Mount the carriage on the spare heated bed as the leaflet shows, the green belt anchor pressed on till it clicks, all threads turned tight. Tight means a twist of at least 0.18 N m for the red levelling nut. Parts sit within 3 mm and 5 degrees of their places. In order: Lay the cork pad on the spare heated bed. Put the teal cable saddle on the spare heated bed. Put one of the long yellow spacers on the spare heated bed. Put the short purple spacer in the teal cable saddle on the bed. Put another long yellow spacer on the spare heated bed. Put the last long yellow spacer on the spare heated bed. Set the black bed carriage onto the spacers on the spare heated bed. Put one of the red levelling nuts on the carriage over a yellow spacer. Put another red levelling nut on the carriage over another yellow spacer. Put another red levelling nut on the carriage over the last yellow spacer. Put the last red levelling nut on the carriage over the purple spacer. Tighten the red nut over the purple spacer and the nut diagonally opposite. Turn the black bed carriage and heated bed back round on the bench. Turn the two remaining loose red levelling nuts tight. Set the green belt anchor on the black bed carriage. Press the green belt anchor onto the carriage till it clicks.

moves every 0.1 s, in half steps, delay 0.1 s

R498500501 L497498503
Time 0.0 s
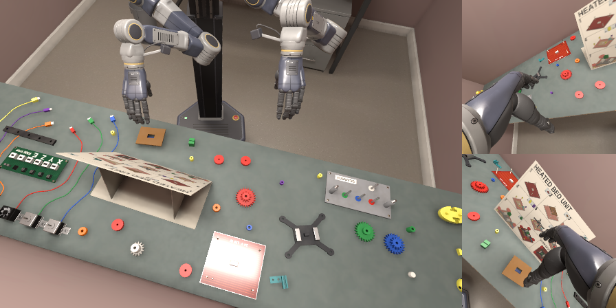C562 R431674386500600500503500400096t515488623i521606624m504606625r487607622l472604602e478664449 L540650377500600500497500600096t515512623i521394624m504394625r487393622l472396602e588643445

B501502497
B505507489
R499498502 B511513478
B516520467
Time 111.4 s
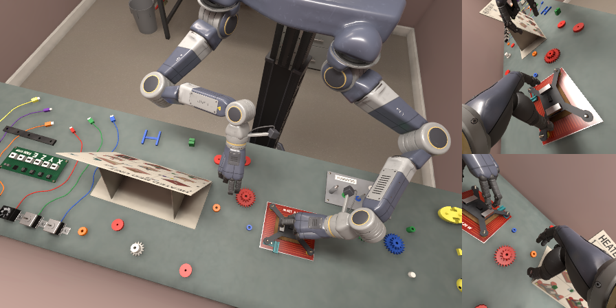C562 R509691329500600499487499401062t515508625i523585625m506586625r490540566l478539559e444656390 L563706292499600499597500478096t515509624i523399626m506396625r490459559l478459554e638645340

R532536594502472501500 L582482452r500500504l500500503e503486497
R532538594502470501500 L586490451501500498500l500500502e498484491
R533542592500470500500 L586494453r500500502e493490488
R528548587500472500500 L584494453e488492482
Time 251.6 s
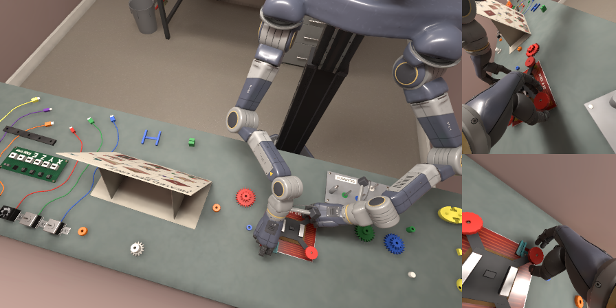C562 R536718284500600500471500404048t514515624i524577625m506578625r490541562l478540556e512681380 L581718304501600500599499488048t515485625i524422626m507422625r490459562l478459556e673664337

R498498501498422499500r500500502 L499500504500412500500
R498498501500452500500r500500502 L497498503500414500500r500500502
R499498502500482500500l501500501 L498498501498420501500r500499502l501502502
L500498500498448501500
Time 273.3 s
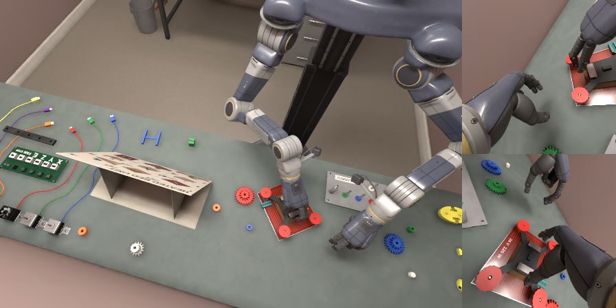C562 R559711314500600500538500408096t515489624i524604625m506604625r490540566l479539559e511691399 L593703285499600499568501573053t515487625i524419626m506419626r490459566l479461560e682655338

L511498484500464500500
L511498484501464498500e486502490
L511496484501464498500
L513496483500464500500
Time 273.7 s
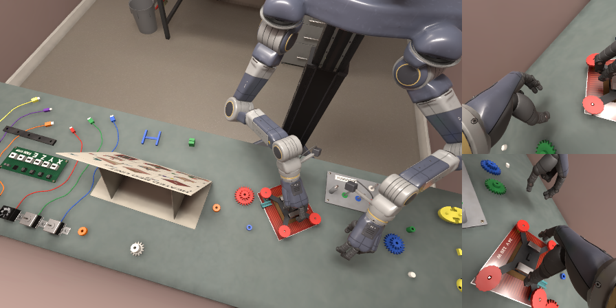C562 R559710314500600500538500408096t515489624i524604625m506604625r490540566l479539559e511691399 L595702281500600500545500589053t515487625i524419626m506419626r490459566l479461560e680658338

L511498482500464500500
L511498482500464500500
L511498484500464500500
L513498485501464498500e478500483
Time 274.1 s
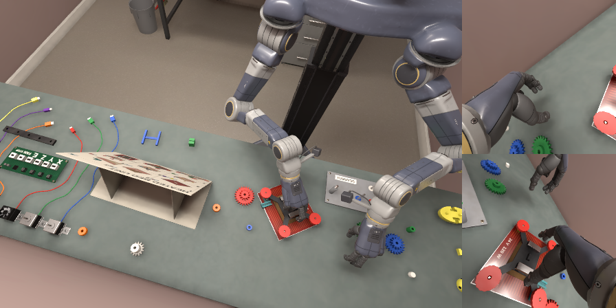C562 R559711314500600500538500407096t515489624i524604625m506604625r490540566l479539559e511691399 L598702277499600500518500598053t515487625i524419626m506419626r490459566l479461560e676660336

L513498485499464498500e476498483
L511496482498464499500e475498485
L511496482500464500500
L511496482500464500500
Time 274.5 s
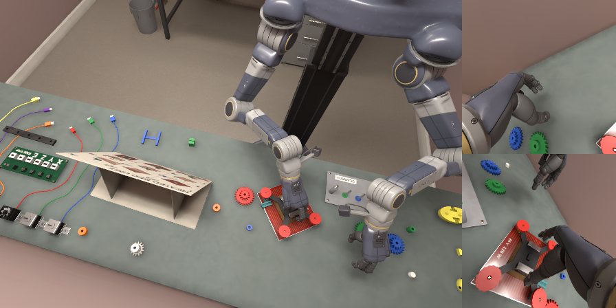C562 R559710314500600500538500408096t515489624i524604625m506604625r490540566l479539559e511691399 L601702273500600500490500600053t515487625i524419626m506419626r490459566l479461560e671660333

L511498484500464500500
L513498485500464500500
L513496485500466500500
L510498488501476498500
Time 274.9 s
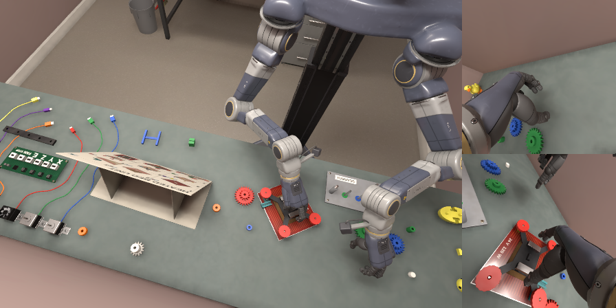C562 R559711314500600500538500407096t515489624i524604625m506604625r490540566l479539559e511691399 L604701269499600500463500593053t515487625i524419626m506419626r490459566l479461560e665660330

L503498497
hold
hold
R501510502
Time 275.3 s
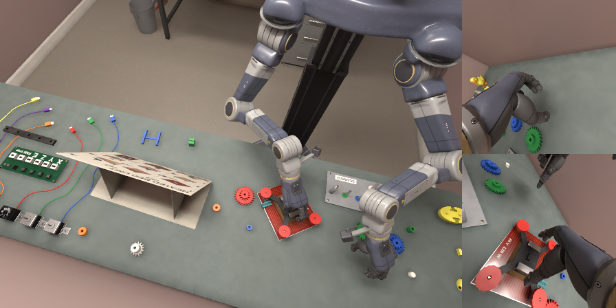C562 R559710314500600500538500407096t515489624i524604625m506604625r490540566l479539559e511691399 L604701267500600500457500590053t515487625i524419626m506419626r490459566l479461560e662660329

R501520502
R501524502
R503522503499502502500
R501518502
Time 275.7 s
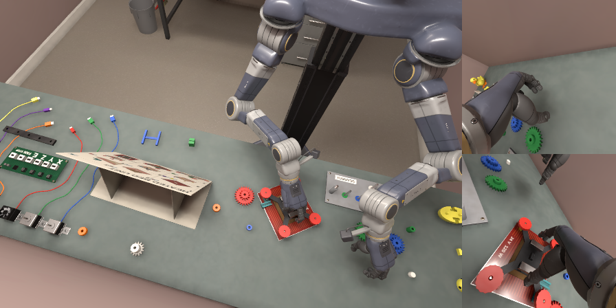C562 R559715314500600500538500407096t515489624i524604625m506604625r490540566l479539559e512692401 L604701267500600500457500590053t515487625i524419626m506419626r490459566l479461560e662660329

R501516502500500500500
R499512504
R499508504
R499504502
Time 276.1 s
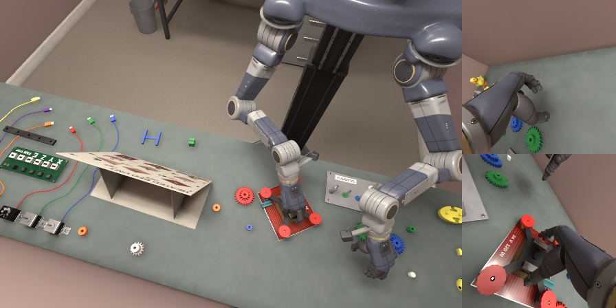C562 R559718314500600500537500407096t515489624i524604625m506604625r490540566l479539559e514693403 L604701267500600500457500590053t515487625i524419626m506419626r490459566l479461560e662660329

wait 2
Rt500507501i500496501m500496500
Ri500495501
Rt500506500i500495500m500495500
Rt500504500i500496500m500495500
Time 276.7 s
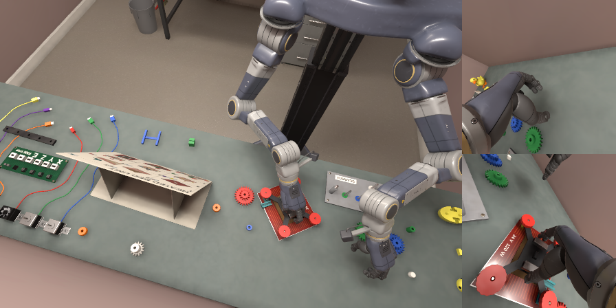C562 R559719314500600500537500407089t515496625i523600626m506600625r490540566l479539559e514693403 L604701267500600500457500590053t515487625i524419626m506419626r490459566l479461560e662660329

Rt500504500i500497500m500495500
Rt500505500i500496500m500495500
Rt500505500i500496500m500495500
Rt500499500i500497500m500495500
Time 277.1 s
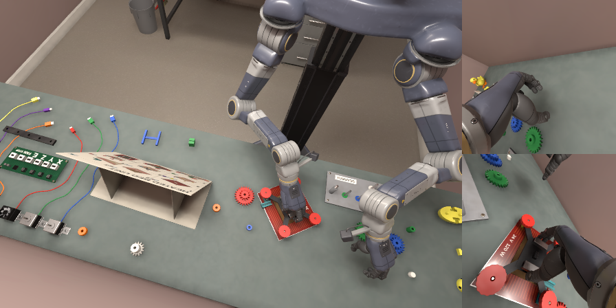C562 R559719314500600500537500407080t515500624i523595626m506594625r490540566l479539559e514693403 L604701267500600500457500590053t515487625i524419626m506419626r490459566l479461560e662660329

Rt500507501i500499500m500497500
Rt500519501i500494501m500493500r500501498l500501498
Rt501531499i499488501m500488499r500500497l501500497
Rt501532498i499486501m500486499r500500497l501500497
Rm500485499r500500497l501501497
Rr500500497l501500498
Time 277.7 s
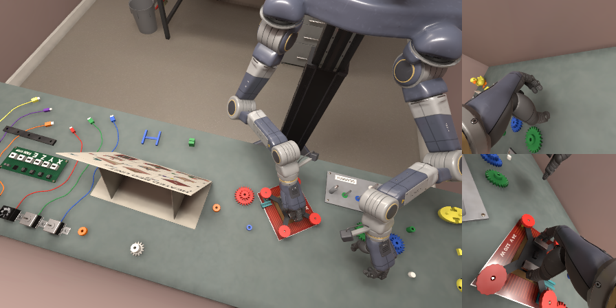C562 R559719314500600500537500407077t515502625i523594626m506593625r490540563l479539557e514693403 L604701267500600500457500590053t515487625i524419626m506419626r490459566l479461560e662660329

Rr500500497l500500498
Rr500500497l500500498
hold
Rr499501498l500501498
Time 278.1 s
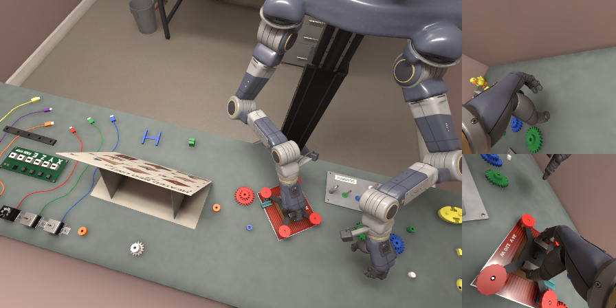C562 R559719314500600500537500407076t515502625i523593626m507593625r491540559l479540553e514693403 L604701267500600500457500590053t515487625i524419626m506419626r490459566l479461560e662660329

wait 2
Rr500501499l500501499
R502498501
R502498499
R503498497500496500500r500501499
R504498495500492500500
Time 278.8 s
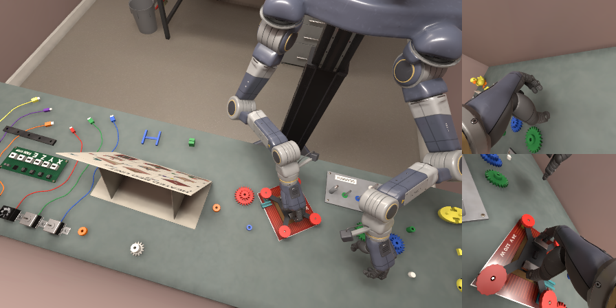C562 R559719314500600500537500407076t515502625i523593626m507593625r490542557l478541551e514693403 L604701267500600500457500590053t515487625i524419626m506419626r490459566l479461560e662660329

R505498491498486499500
R507498490498482499500
R508498488500478500500
R508498488500474500500
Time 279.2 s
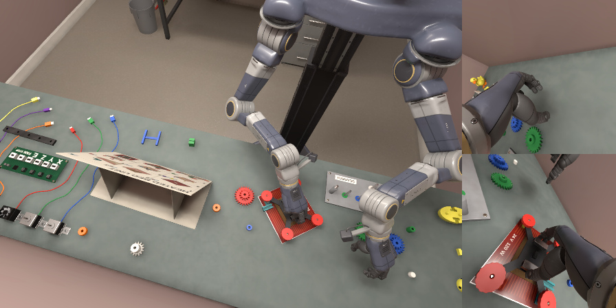C562 R560719312500600500546500411076t517502625i523593626m506593626r490542556l478541551e512691400 L604701267500600500457500590053t515487625i524419626m506419626r490459566l479461560e662660329

R508498486500470500500
R506498485500468500500e477476464
R505500483498468499500t497530498i500486501r500501500e479474463 Le501494496
R505500481498466499500
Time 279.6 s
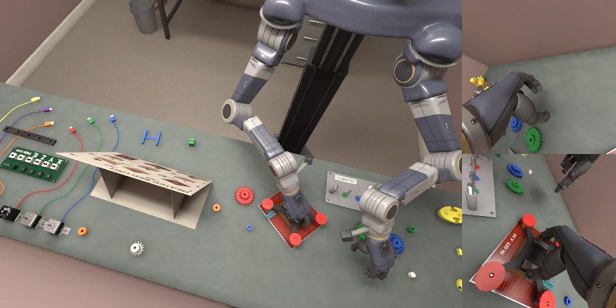C562 R562719308500600500563501423076t518502625i523594626m506593626r490542556l478541551e508687393 L604701267500600500457500590053t515487625i524419626m506419626r490459566l479461560e662660329

R505498481500464500500t496530497
R501498480500464500500
R500500479500464500500
R497500481500464500500t495530498i501485501
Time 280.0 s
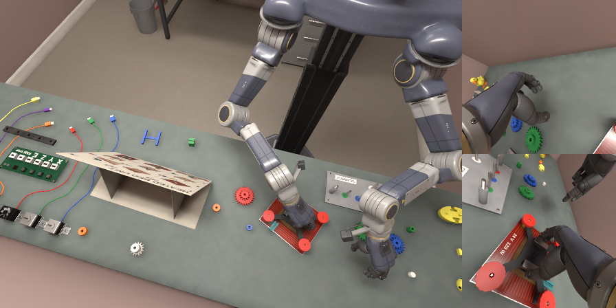C562 R563719303500600500583501444076t518502625i523594626m506593626r490543556l478541551e506679382 L604701267500600500457500590053t515487625i524419626m506419626r490459566l479461560e662659328

R495498480500466500500
R492498483500468500500
R492500485498470499500
R491498487500472500500
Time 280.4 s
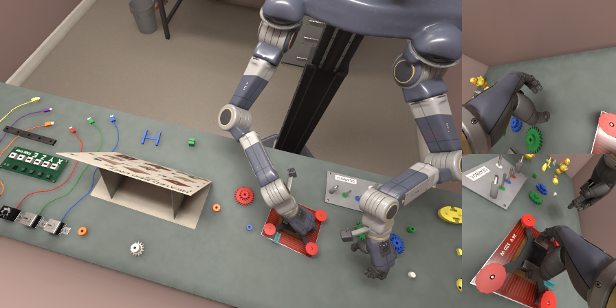C562 R562719299500600500593500463076t516502625i524593626m506593626r490543556l478541551e507675376 L604701267500600500457500590053t515487625i524419626m506419626r490459566l479461560e662659328

R491498487500474500500
R493498490498478499500
R494498492500482500500
R495498495500484500500
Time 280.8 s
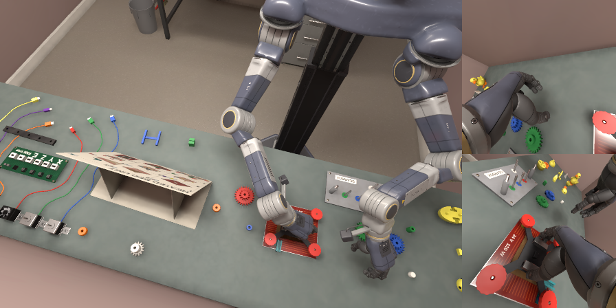C562 R560719296500600500598500481076t515502625i524593626m507593626r490543556l478541551e509670370 L604701267500600500457500590053t515487625i524419626m506419626r490459566l479461560e662659328

R495498496498488499500
hold
hold
R499498502500498500500
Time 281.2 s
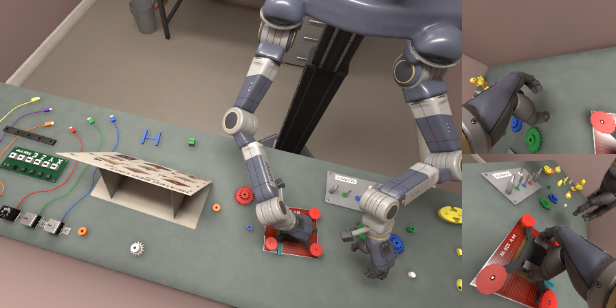C562 R560718294500600500599500488076t515502625i524593626m507593626r490543556l478541551e511668367 L604701267500600500457500590053t515487625i524419626m506419626r490459566l479461560e662659328

hold
hold
hold
hold
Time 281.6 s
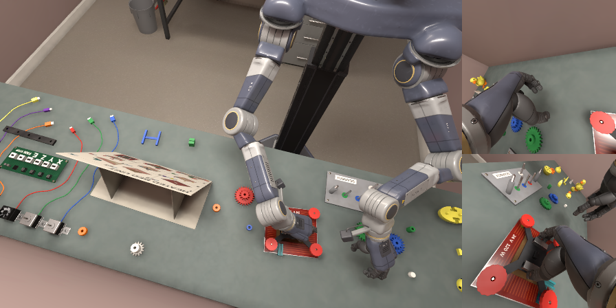C562 R560718294500600500599500489076t514502625i524593626m507593626r490543556l478541551e511668367 L604701267500600500457500590053t515487625i524419626m506419626r490459566l479461560e662659328

hold
R499498504t500529498i499487501
Rt500514500i499494500m500493499
Rt501500500i500501500m500500501
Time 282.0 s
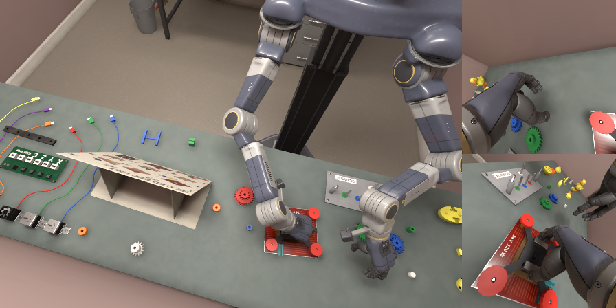C562 R560719294500600500599500489077t513502625i524594626m507594625r490543556l478541551e511668367 L604701267500600500457500590053t515487625i524419626m506419626r490459566l479461560e662659328

Rt500498500i500502500m500501500
Rt500497500i500502500m500502500
Rt500497501i500503501m500503500
Rt500498500i500502500
R499498502t501498500m500502500r500499502l500499502
Rt501498499i500500499r500500504l500499503
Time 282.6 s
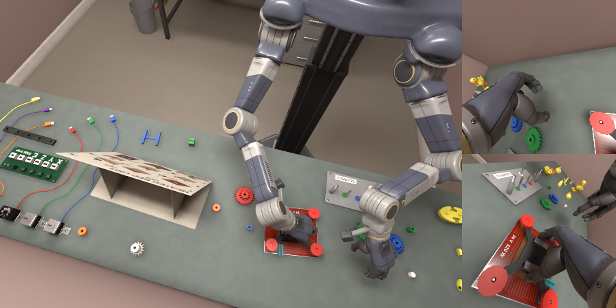C562 R560718294500600500599500489086t514497625i524598626m507598626r490543556l478541551e511668367 L604701267500600500457500590053t515487625i524419626m506419626r490459566l479461560e662659328

R499496504i500502499m499501499r500499503
R499494504r500497504l501499505
R499490502t501499500r500497504
R501480502l500500503
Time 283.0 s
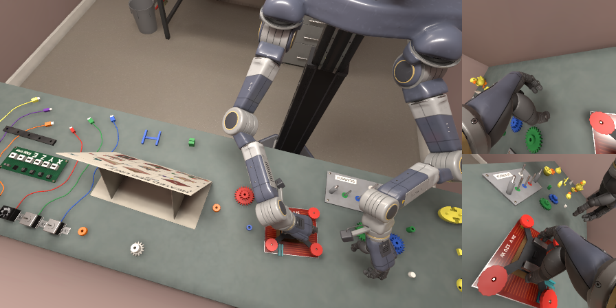C562 R559718294500600500599500489089t514495624i524599625m506599625r490540561l479540556e511667367 L604701267500600500457500590053t515487625i524419626m506419626r490459566l479461560e662659328

R501472504r500500502l500500502
R499466502r500500502
R499472502
Rr500501502
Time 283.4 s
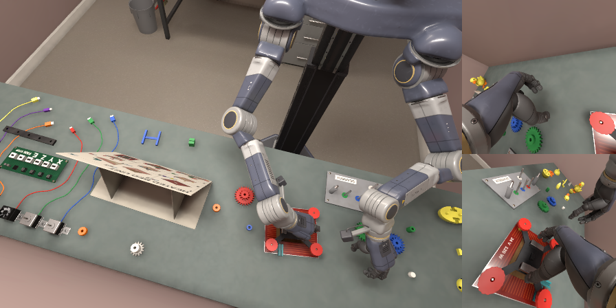C562 R560713294500600500599500489090t515495624i524599625m506599625r490539564l478540559e510666366 L604701267500600500457500590053t515487625i524419626m506419626r490459566l479461560e662659328

hold
hold
R488488513t500505500i500494500m500494500e484496504 L476504510500492500500
R476478527500498500500t500512500i500487500m500487500 L452510518500484500500
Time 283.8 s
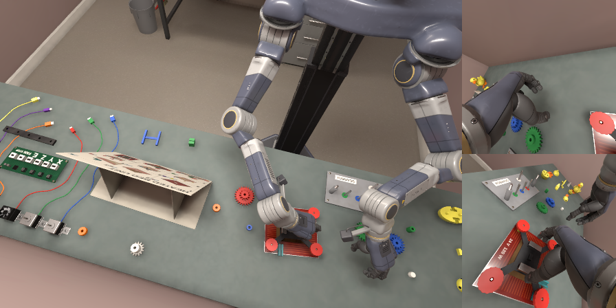C562 R560711295500600500599500489089t515495624i524599625m506599625r490540566l479540559e508666367 L604701267500600500456500590053t515487625i524419626m506419626r490459566l479461560e660660328

R457480542500492500500t500512500i500488500m500487500 L430514526498478499500
R446492553500488500500t500511500i500489500m500489500 L417516531498474499500
R445500557500484500500t500504500i500495500m500495500 L414520532500474500500e404500486
R450506553500482500500t500504500i500496500m500496500 L424524529500476500500e411496492
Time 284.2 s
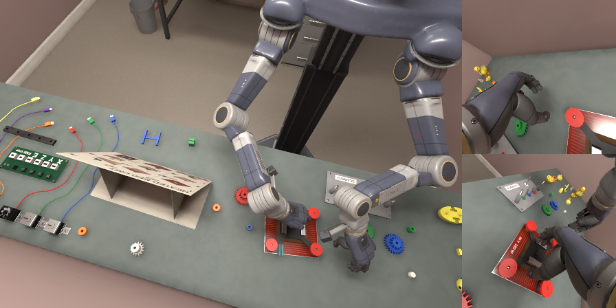C562 R551708302500600500600500494062t515508625i524585625m506584625r490540566l479540559e502668372 L590705272500600500443500582053t515487625i524419626m506419626r490459566l479461560e647661325

R465516538502488501500t500501500i500499500m500499500 L447528520500484500500
R479522523t500511499i499494499m500495499r500500498l500500499 L467530514
R492516512t500502500i500498500m500499500r499500500l500500501 L486520506499498502500
Rt500512499i499494500m500494500r500500498l500500499
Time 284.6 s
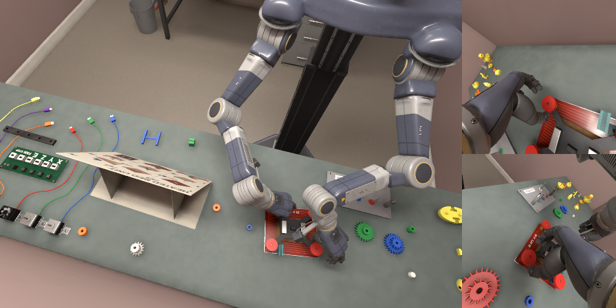C562 R542712311500600500600500503048t515516624i523578625m506579625r490540565l478540559e498672379 L577712277500600500433500575053t515487625i524419626m506419626r490459566l479461560e632662325

R501498502t500497500i500503500m500502500r500500501l501500501
Ri500503500m500503500
L501498502
R500500500t500501500i500500501m500500501 L501500502t500497500i500503500m500503500
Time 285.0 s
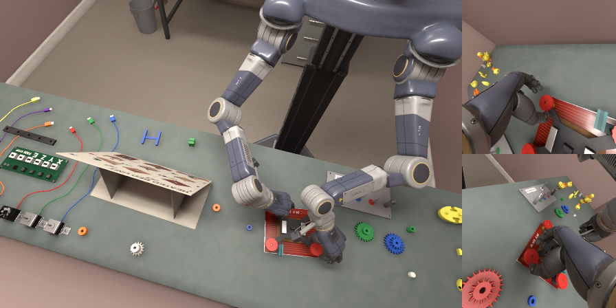C562 R542712311500600500600500503049t515516624i523580625m506580625r490540566l479539559e498672380 L577712276500600500433500574053t515487625i524419626m506419626r490459566l479461560e632662325

R499508502t500508500i500496500m500496500r500500499l500500499 L501506502t501491499i500505499m500505499r500500499l500500499
R501514502t500502500i500497500m500497500r499500500l500499500 L501514502t500497500i500502500m500503500r500501500l500499500
R501516502t500507499i500496499m500496499r500500499l500500499 L501516502t500490499i500505500m500506499r500500499l500500499
R499516502t500497500i500501500m501500500r500500501l500500501 L499516502t499503500i500499500m500499500r500500501l500500501
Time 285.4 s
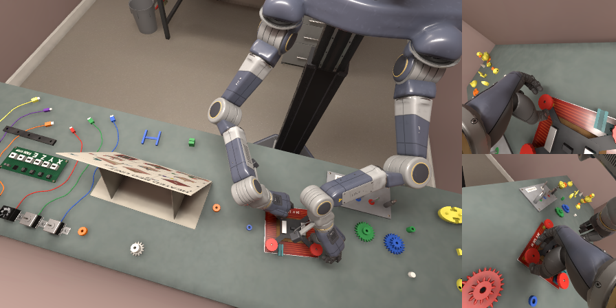C562 R542714311500600500600500503044t515518624i523577625m506578625r490540566l479539559e498673380 L577714277500600500433500574044t515482624i524423625m506423625r491460565l479461559e632663326

R499514502i500501500m500501500 L499514502m500498500
R501512502 L501512502
R501508502 L501508502
R501506502r500500499 L502504501
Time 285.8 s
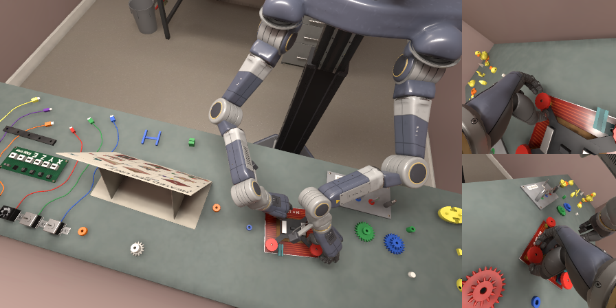C562 R542717311500600500600500503047t515516624i523578625m506578625r490540567l479539560e499673380 L577717277500600500433500574046t514484624i524422625m506422625r491460566l479461560e632664326

L502502501
L501500502
hold
hold
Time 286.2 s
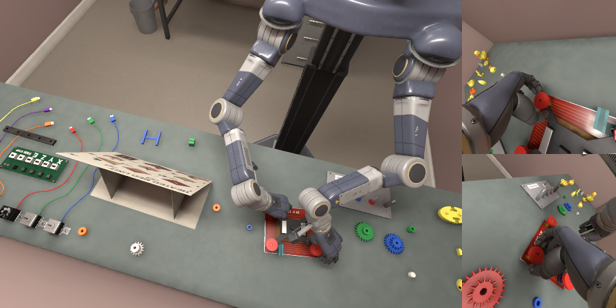C562 R542718311500600500600500503047t515516624i523578625m506578625r490540566l479539560e499674380 L577718277500600500433500574047t514484624i524422625m506422625r491460566l479461560e632665326

Rt500505500i500495500m500496500 L499498502500502500500t501494500i500505500m500505500
R501500502498502499500
Rt500505500i500495500m500496500 L502498501500504500500i500505500m500505500
R501498502500504500500t500504500i500496500m500496500 Lt500499500i500505500m500505500
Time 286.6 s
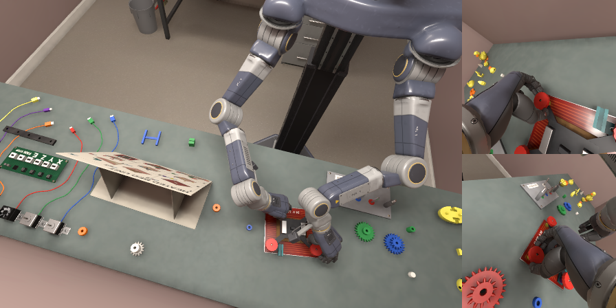C562 R542718311500600500600500502040t515520624i523573625m506575625r490540566l479539560e499674381 L577718277500600500434500575039t515480624i524426625m506426625r491460566l479461560e632664326

R501498502t500499500i500501500m500496500 L501498502500502500500t500501500m500499500
R499500502500504500500t500501500i500499500m501500500 L501498502500504500500t500497500i500501500m500501500l500500499
R499498502500512500500t501508499i500496500m500498500r500500499l500500499 L499500502500514500500t500489498i499503499m500504498r499500498l500500498
R499498502500528500500t501513498i499494499m500496499r500500497l501500497e494510521 L499500502500528500500t501486497i499504499m500506498r500500497l501500497e526498497
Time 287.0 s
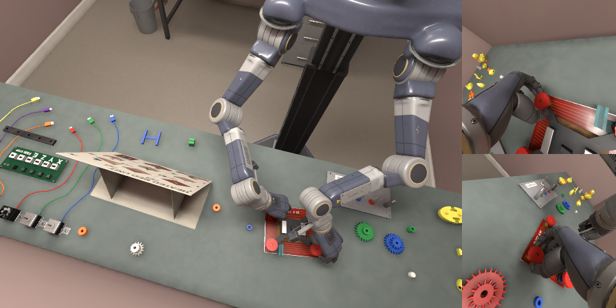C562 R542718311500600500600500496038t515520624i524573626m506573625r490540566l479539560e499675382 L577718276500600500439500579037t515480624i524428625m506427625r490460566l478461559e634665326

R499500502500560500500t501511498 L501498502500556500500t500490498m500504499r500500497
R501500502499592502500t501511498i499494499m500495498r500500497l501500497 L502498501500584500500t500489498i500505499m500505499r500500497l501499497e584498505
R501500502499606502500t501511498i499493499m500494498r500500497 L502498501500598500500m500506499r500500497
R501500502500608500500t502513497i499492498m500493498r500500497l500500498 L502498501499600502500t500487497i499506499r500500497l500500498e592486511
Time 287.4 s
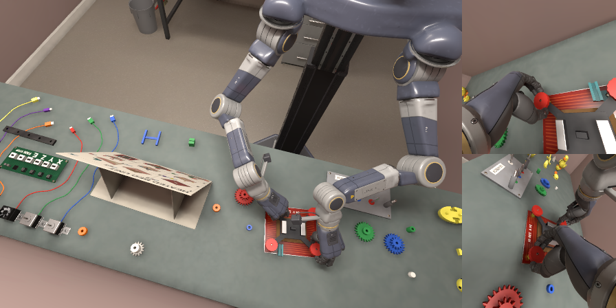C562 R542718311499600500585501448036t515522624i524573626m506573625r490540562l479539556e499681392 L577718277500600501481500598036t516479624i524428625m506428625r490460562l479460556e645665327

R502500501500608500500t502515497i499491498m500492498r500500497l500500498 L501498502499600502500t500485497i499507499m500507498r500500497l500500498
R500498500500606500500l500501498 L501498502500598500500t500484497m500508498l500500498e568466502
R499498502500596500500r500501497l500501498 L502498501500588500500r500499497l500499498
R499498502500584500500l500501498 L502498501501576502500i499508498l500499498
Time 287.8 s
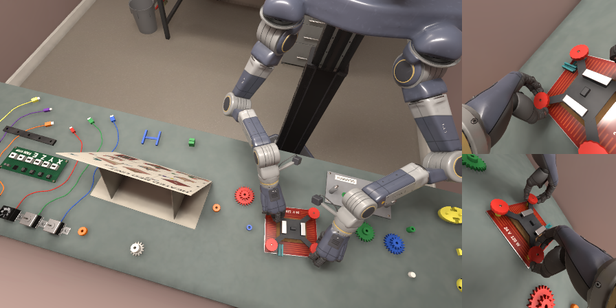C562 R542718311500600500522500402035t515522624i524572625m506573625r490540559l479540554e509692405 L577718277501600500553499585035t516478624i524428625m506427625r490460559l479460553e662660329

R499498502499578502500 L502500501501570502500
R499498502499574502500 L500498500500566500500r499499499l500499499e502468486
R499498502500572500500r500501499l500501499 L500498500500564500500
R498498501500572500500 L500498500500566500500
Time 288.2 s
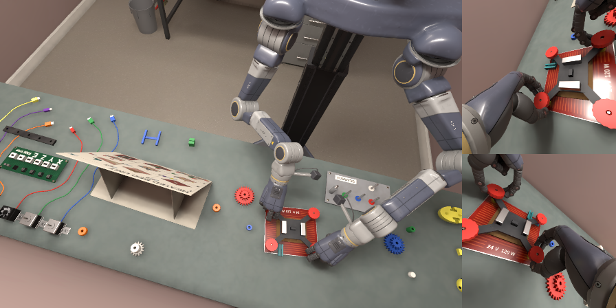C562 R543718311500600500465500406035t515522624i524572625m506573625r490541557l478541552e517694403 L577718277501600500588499547035t516478624i524428625m507428625r490458557l478458551e667653327

R499498502499578502500 L500498500500572500500r500499499
R499498502500584500500t502516496r499501499e521474431 L500498500502578501500
R499498502500564500500 L500498500502584501500
R498498501500528500500 L500500500502590501500
